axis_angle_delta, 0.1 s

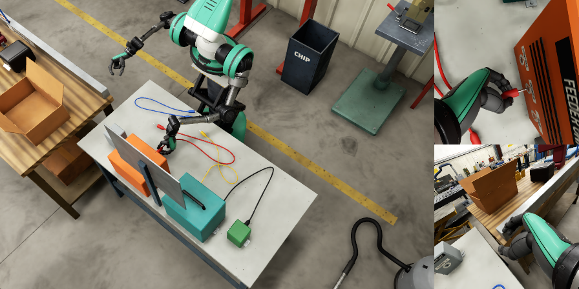R 443 -405 194, 71 41 -57, 50 -87 0, 32, tips 15 23 125, 24 70 125, 6 71 125, -10 40 66, -21 39 60. L 615 101 62, 53 -58 -62, 4 -71 70, 15, tips 15 -33 123, 24 -62 125, 5 -63 125, -11 -43 55, -22 -42 50. Base. Camera 1181 1014 1936, -37 -32 -87, -64 77 -1

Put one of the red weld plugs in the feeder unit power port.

right position: 0.0 0.0 0.0; gripper: 3.2; thumb: 0.0 0.0 0.0; index: 0.0 0.0 0.0; middle: 0.0 0.0 0.0; ring: 0.0 0.0 0.0; little: 0.1 0.0 -0.1
left position: 0.8 0.0 0.1; rotation: -0.11 -0.76 0.64 0.1; gripper: 0.0; thumb: 0.3 -2.5 -1.0; index: -0.2 1.2 -0.4; middle: 0.0 1.4 -0.6; ring: 0.0 0.0 0.0; little: 0.0 0.0 0.0
base: 0.0 0.0 0.0
